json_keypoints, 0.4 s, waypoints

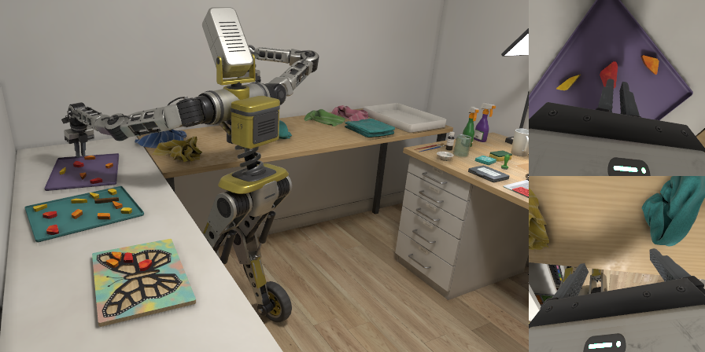R 321 -338 257, 0 0 -100, 0 -100 0, 110. L 622 405 60, 20 0 -98, 0 -100 0, 13. Base. Camera -1236 1160 750, 64 -66 -39, -72 -70 1
{"right": {"points": [320.7, -338.0, 377.2, 320.8, -273.0, 257.2, 320.6, -403.0, 257.2]}, "left": {"points": [598.2, 404.6, 177.2, 622.5, 388.2, 59.7, 622.5, 421.1, 59.7]}, "base": [0.0, 0.0, 0.000]}

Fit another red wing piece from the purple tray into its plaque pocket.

{"right": {"points": [320.7, -337.7, 377.3, 320.8, -272.7, 257.3, 320.6, -402.7, 257.3]}, "left": {"points": [598.3, 416.9, 165.9, 639.0, 385.1, 51.3, 628.4, 459.1, 51.4]}}
